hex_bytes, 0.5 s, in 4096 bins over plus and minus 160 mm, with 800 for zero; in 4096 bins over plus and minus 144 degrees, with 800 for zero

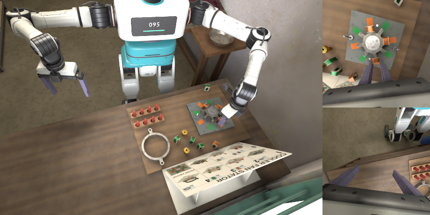R -340 706 488, 0 100 0, 100 0 -1, 128. L 374 837 439, 0 100 0, 77 0 63, 25. Base. Camera 900, 6 85 52, 100 -8 0

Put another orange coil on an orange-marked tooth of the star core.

8008008008008008000008C17FE8008007FE7FFB07800800800
